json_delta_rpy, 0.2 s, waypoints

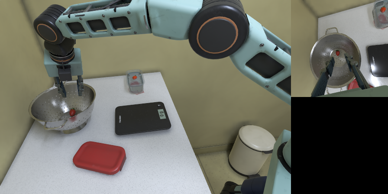R 746 218 1076, 40 -13 -91, -57 -81 -14, 42. Camera 205 463 1431, 50 -62 -60, -79 -61 -4

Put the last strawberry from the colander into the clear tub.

{"arm": {"position": {"x": 0.3, "y": 15.2, "z": -5.0}, "rotation": {"roll": 0.6, "pitch": -0.4, "yaw": 0.5}}}
